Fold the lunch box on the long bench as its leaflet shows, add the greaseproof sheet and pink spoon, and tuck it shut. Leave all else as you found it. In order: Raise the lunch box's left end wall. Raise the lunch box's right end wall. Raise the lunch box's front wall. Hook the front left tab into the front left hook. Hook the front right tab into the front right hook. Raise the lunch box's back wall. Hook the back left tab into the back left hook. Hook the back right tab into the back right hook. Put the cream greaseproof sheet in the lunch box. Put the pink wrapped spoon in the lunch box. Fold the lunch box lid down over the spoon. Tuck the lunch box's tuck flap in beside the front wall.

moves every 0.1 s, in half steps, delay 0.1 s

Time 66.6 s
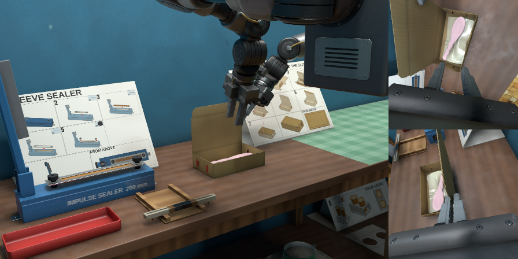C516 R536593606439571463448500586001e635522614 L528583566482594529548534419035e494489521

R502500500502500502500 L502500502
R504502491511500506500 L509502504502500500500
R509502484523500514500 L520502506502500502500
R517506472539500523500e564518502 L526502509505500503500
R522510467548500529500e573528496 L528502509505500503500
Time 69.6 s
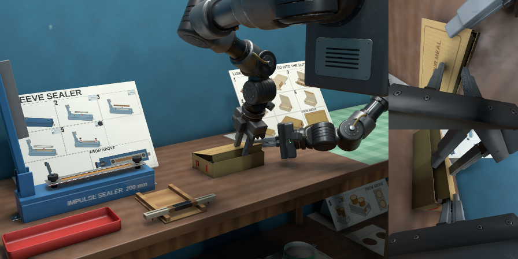C516 R546609589404514523490402518001e660563590 L535610577479591535547541422035e506511527

R502498498500498500508 L508500488486500491500
L506500489486500492500
R504496499
R525494493502500500500 L502500500498500498500
R549488489500500500523 L502500500495500497500
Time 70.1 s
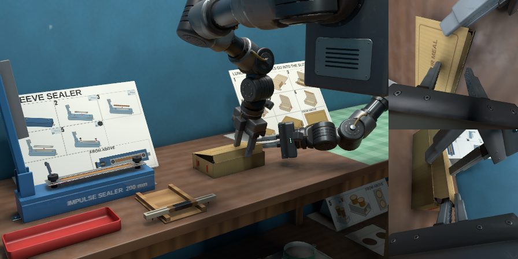C516 R547609589404514523490402517007e661563590 L536610575483595528549532419050e505511527

R553484488493500497500 L502502498489500494500
R545478491486500492500 L502506498482500489500
R536474495482500489500 L499514496475500487500
R535474499481500487500 L500516498472498483500
R531474504482500489500 L500514498477500484500
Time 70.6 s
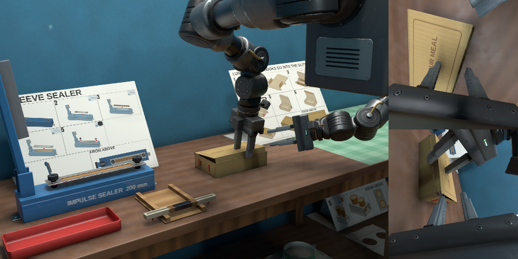C516 R558604587405522521484405527030e672557593 L536612575491599513551516415050e506511527

R529474504482500489500e530452527 L500512500484500489500
R519482502487500494500 L502508498491500496500
hold
hold
hold
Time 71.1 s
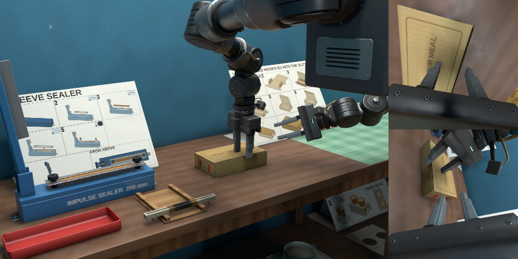C516 R563599587406530519479409537030e678548598 L536613575498600504552504415051e509513529

hold
hold
R503484506493500495505 L500480498
R504468511484500489534 L500452498500500498525
R505460513479500488500 L494426501502500502500
R506460509479498488540 L487418498505500505500e474438493
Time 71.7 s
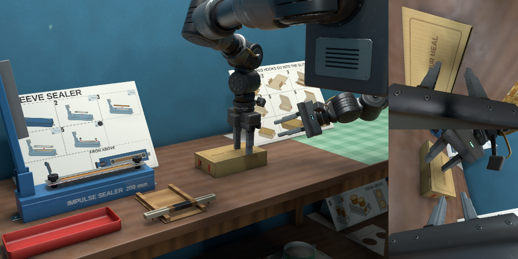C516 R564596589408534517475412541034e679544600 L536609575498600504552504415050e507510528

R508460509479498488526 L478416492507500505500e465432486
R509458513479500488500 L468420484509500504500e453434477
R506460511479500488500 L456432474507500505500
R504462511481500487500 L449444469507500505500
R503476506486500491500 L465468476
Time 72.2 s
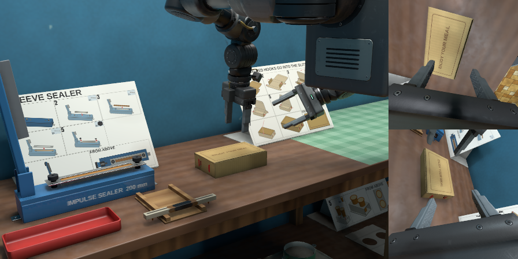C516 R566586591412546510467425557075e682530607 L530588572494599510551512415075e497494524

hold
L500500500
hold
hold
hold
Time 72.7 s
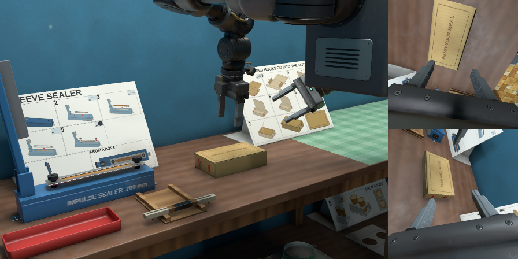C516 R566583592414550507464430561075e683525608 L525584569493599512551514415075e492491520

hold
hold
hold
hold
hold
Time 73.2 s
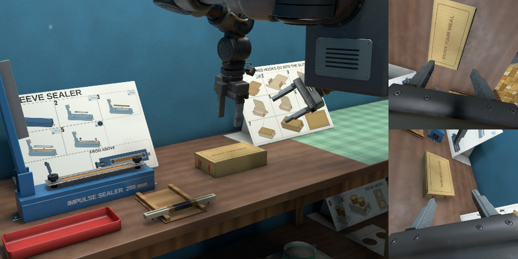C516 R566583592414550507464430561075e683525608 L525584569493599512551514415075e492491520

hold
hold
hold
hold
hold
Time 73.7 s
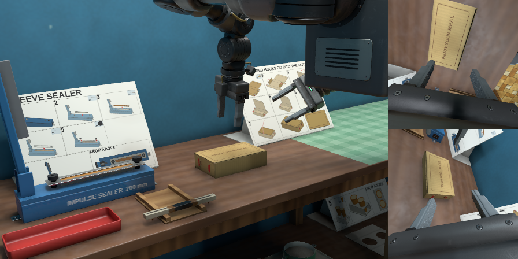C516 R566583592414550507464430561075e683525608 L525585569493599512551514415075e492491520

hold
hold
hold
hold
hold
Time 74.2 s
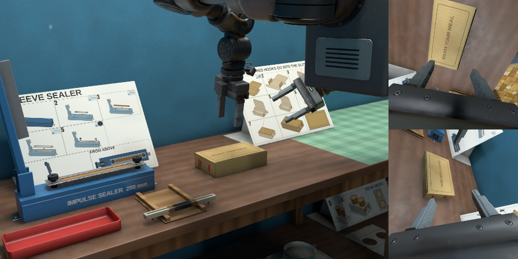C516 R566583592414550507464430561075e683525608 L525585569493599512551514415075e492491520

done
